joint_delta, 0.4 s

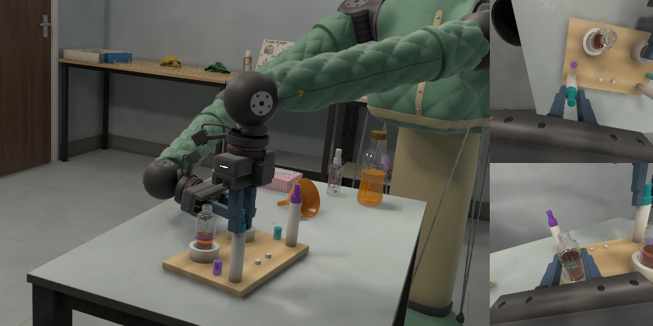R joints 56 16 -63 52 139 -73 83, 918 57 69, -24 96 -14, 97 24 -1, 35. L joints 88 15 -109 42 104 -75 -58, 1069 179 121, 0 0 -100, -99 -11 0, 20. Torso joints 655. Base. Camera 1727 756 449, -73 -64 -25, -67 73 9

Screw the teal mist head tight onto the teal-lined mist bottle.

R500500500499500500500496 L505504503508498495504494 B500500500
